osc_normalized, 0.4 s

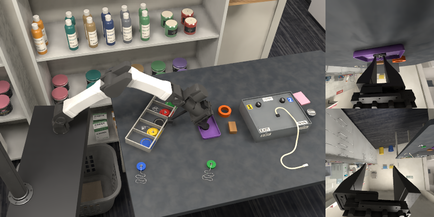R 272 -354 188, 85 5 -52, 2 99 14, 75. L 673 335 29, 70 4 -71, -5 100 0, 19. Camera 415 -623 1254, 5 65 -76, 100 -4 3

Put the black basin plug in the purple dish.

[0.000, 0.000, 0.000, 0.000, 0.000, 0.000, -1.00, -0.057, -0.003, 0.223, 0.000, -0.012, 0.001, 0.48]
